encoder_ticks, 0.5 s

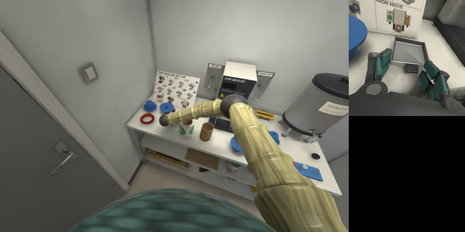R joints 83 4 53 74 38 80 129, 903 12 33, 70 -46 -56, -55 -84 0, 79. Torso joints 771. Base. Camera 131 6 841, 70 5 -72, 7 -100 0
2993,2096,2653,2892,2486,2955,3513,79,771,0,0,2048

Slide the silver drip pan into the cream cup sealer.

2994,2097,2653,2892,2486,2955,3512,2,771,0,0,2048
